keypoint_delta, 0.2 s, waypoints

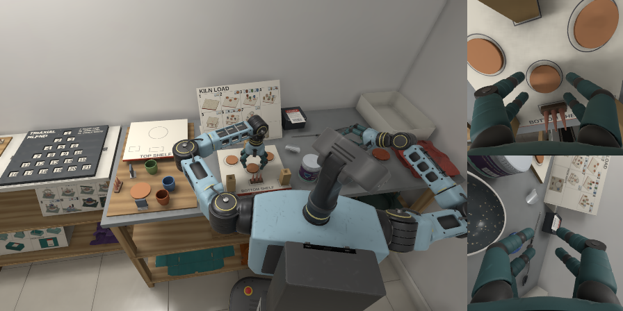R 507 733 834, -58 50 64, -33 -87 37, 32, tips 18 -24 131, 19 24 131, -19 25 131, -19 -24 131. L 107 865 794, 0 100 0, 99 0 -10, 60, tips 19 38 131, 19 -38 131, -19 -36 131, -19 38 131. Base. Camera 918, 1 72 70, 100 -2 0

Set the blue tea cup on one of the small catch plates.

R499500500500496502503504498i500500500m500501500r500500500 L501497500493500501504500500t500496500i500505500m500505500r500495500 B500500500
